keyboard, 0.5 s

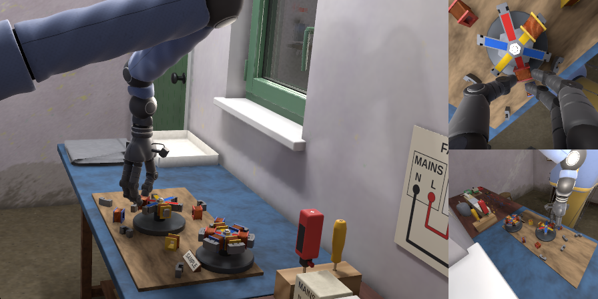R -199 595 1543, 1 100 -3, -46 -2 -89, 20, tips 0 -23 177, 15 24 178, -15 15 176. Base. Camera 690, 2 27 96, 100 -8 0

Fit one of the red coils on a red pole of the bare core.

> d6 s1 x16 thumb 0 1 0 index 0 1 0 middle 0 -1 -1
